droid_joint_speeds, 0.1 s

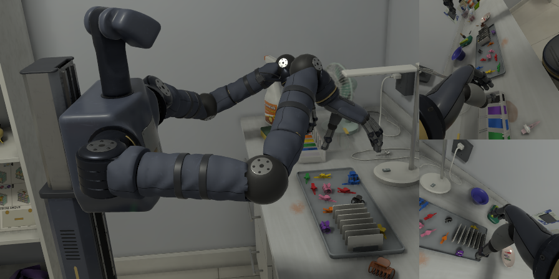R joints 87 11 -62 86 49 -102 61, 602 3 239, 0 0 -100, 100 0 0, 96, tips 15 -12 123, 21 106 124, 4 106 125, -13 107 122, -28 104 102. L joints 36 58 -9 89 93 -97 -53, 497 399 112, 0 0 -100, -39 92 0, 14, tips 15 -33 124, 21 -62 125, 4 -62 125, -12 -64 122, -28 -66 109. Torso joints 555. Base. Camera 416 -1128 753, -12 91 -39, 99 10 -8

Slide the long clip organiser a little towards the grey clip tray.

[0.00, 0.00, 0.00, 0.00, 0.00, 0.00, 0.00, 0.00, 0.000, 0.000, 0.000, 0.000, 0.000, 0.000, 0.000, 0.000, 0.000, 0.000, 0.000, 0.000, 0.000, 0.000, 0.000, 0.43, -0.25, -0.33, -0.46, 0.00, -0.41, -0.69, 0.81, 0.000, 0.000, 0.000, 0.000, 0.000, 0.000, 0.000, 0.000, 0.000, 0.000, 0.000, 0.000, 0.000, 0.000, 0.000, 0.000, 0.000, 0.000, 0.00]
